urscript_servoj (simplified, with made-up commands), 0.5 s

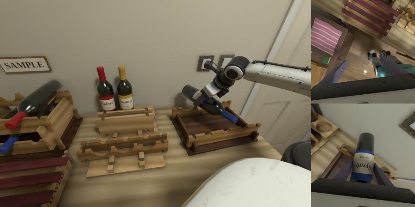R joints 80 110 -81 112 73 -62 15, 388 -619 147, 47 -28 -84, -19 -96 21, 75. L joints -10 126 44 110 135 -103 42, 321 299 358, 0 0 -100, 0 -100 0, 128. Torso joints 386. Base. Head -43 34. Camera 136 -61 513, 60 -56 -56, -68 -73 0
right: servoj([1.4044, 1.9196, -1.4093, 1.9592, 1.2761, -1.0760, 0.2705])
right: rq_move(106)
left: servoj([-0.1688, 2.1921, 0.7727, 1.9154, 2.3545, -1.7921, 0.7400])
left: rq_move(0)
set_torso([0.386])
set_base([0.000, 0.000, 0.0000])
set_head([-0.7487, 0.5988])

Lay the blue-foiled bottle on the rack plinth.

right: servoj([1.4337, 1.9925, -1.4527, 1.9059, 1.3765, -1.0735, 0.4734])
right: rq_move(126)
left: servoj([-0.1665, 2.1859, 0.7707, 1.9189, 2.3514, -1.7925, 0.7393])
set_torso([0.387])
set_base([0.000, 0.000, -0.0004])
